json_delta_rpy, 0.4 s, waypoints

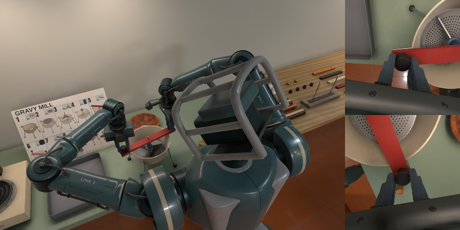R 444 21 184, 0 -1 -100, 100 4 0, 26. L 405 249 183, -2 1 -100, -15 -99 -1, 26. Base. Camera -297 296 925, 71 -28 -65, -39 -92 -4

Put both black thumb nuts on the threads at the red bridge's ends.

{"right": {"position": {"x": 0.0, "y": -0.1, "z": -2.8}, "rotation": {"roll": 0.2, "pitch": 0.1, "yaw": -21.8}, "grip": 0.18}, "left": {"position": {"x": 1.3, "y": -3.8, "z": -1.0}, "rotation": {"roll": -0.8, "pitch": 0.1, "yaw": -27.8}, "grip": 0.18}, "base": {"forward": 0.2, "left": -0.1, "turn_left": 0.0}}
